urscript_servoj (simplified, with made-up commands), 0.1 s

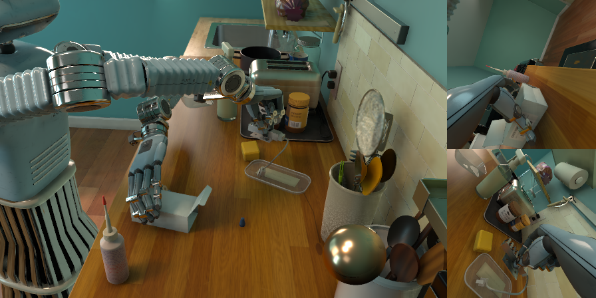R joints 118 29 -102 63 131 -30 -38, 657 172 138, 32 -11 -94, 26 96 -2, 0, tips 18 72 127, 17 104 127, 6 64 80, -10 64 58, -22 62 51. L joints 64 56 -61 129 49 -33 -3, 449 -81 34, 50 -15 -86, -2 98 -18, 103, tips 16 -29 127, 25 -148 128, 6 -148 128, -11 -149 122, -28 -152 105. Torso joints 341. Camera 762 -684 612, -21 82 -54, 96 27 3
right: servoj([2.0540, 0.4996, -1.7789, 1.1060, 2.2865, -0.5188, -0.6614])
right: rq_move(255)
right: set_thumb([0.018, 0.072, 0.127])
right: set_index([0.017, 0.104, 0.127])
right: set_middle([0.006, 0.064, 0.080])
right: set_ring([-0.010, 0.064, 0.058])
right: set_little([-0.022, 0.062, 0.051])
left: servoj([1.1163, 0.9807, -1.0704, 2.2566, 0.8523, -0.5829, -0.0442])
left: rq_move(12)
left: set_thumb([0.016, -0.029, 0.127])
left: set_index([0.025, -0.148, 0.128])
left: set_middle([0.006, -0.148, 0.128])
left: set_ring([-0.011, -0.149, 0.122])
left: set_little([-0.028, -0.152, 0.105])
set_torso([0.341])

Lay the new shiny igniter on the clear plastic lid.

right: servoj([1.9798, 0.4493, -1.7512, 0.9762, 2.3299, -0.5483, -0.7822])
right: set_thumb([0.016, 0.082, 0.123])
right: set_index([0.019, 0.089, 0.124])
right: set_middle([0.008, 0.064, 0.076])
right: set_ring([-0.010, 0.065, 0.058])
right: set_little([-0.021, 0.062, 0.051])
left: servoj([1.1115, 0.9785, -1.0753, 2.2501, 0.8506, -0.5759, -0.0489])
left: rq_move(11)
left: set_thumb([0.016, -0.028, 0.127])
left: set_index([0.025, -0.149, 0.128])
left: set_little([-0.028, -0.152, 0.106])
set_torso([0.344])
